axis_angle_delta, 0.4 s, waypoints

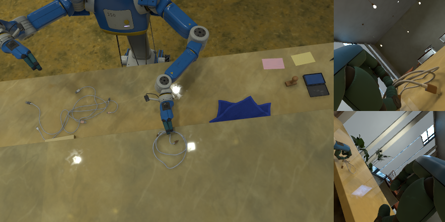R 642 -167 482, 37 39 -84, 45 72 53, 17, tips 17 24 107, 17 70 108, 6 43 74. L 808 349 285, 72 20 -66, -64 -18 -75, 0, tips 18 -37 107, 19 -50 108, 7 -45 63. Base. Camera 1065 407 1226, -36 -7 -93, -9 100 -5

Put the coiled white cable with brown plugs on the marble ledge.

right position: 0.1 -0.1 0.0; gripper: 1.7; thumb: 0.0 0.0 0.0; index: 0.0 0.0 0.0; middle: 0.0 0.0 0.0
left position: 0.0 0.0 -2.5; rotation: -0.25 0.97 0.00 13.3; thumb: 0.2 -1.8 -1.1; index: 0.3 1.6 -1.2; middle: 0.0 0.0 0.0
base: 0.0 -0.1 0.0
